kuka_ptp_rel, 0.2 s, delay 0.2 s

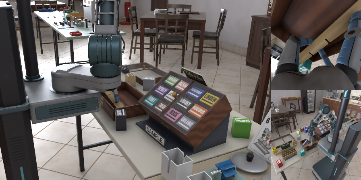R joints 50 -116 34 120 -5 17 -116, 295 230 53, -1 19 -98, -100 -6 0, 35, tips 0 -28 157, 121 0 141, 0 26 157, -120 0 142. Torso joints 580. Base. Camera -165 -1065 594, 40 84 -37, 90 -43 1

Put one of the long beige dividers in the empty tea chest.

PTP_REL {A1 0.01, A2 -0.03, A3 -1.07, A4 0.27, A5 -0.01, A6 0.77, A7 0.09}
GRIP(20.4)
